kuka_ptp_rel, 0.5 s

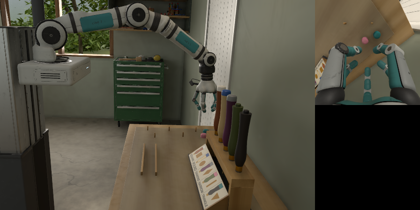R joints -18 69 54 1 52 27, 753 225 1026, 8 3 -100, 98 -17 7, 56, tips 0 -36 146, 34 -11 146, 21 29 146, -21 29 146, -34 -11 147. Torso joints 909. Base. Camera 469 -1127 1418, 2 96 -27, 100 -1 3

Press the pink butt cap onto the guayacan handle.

PTP_REL {A1 -0.40, A2 10.77, A3 -7.32, A4 -0.16, A5 -3.50, A6 0.87}
GRIP(55.7)
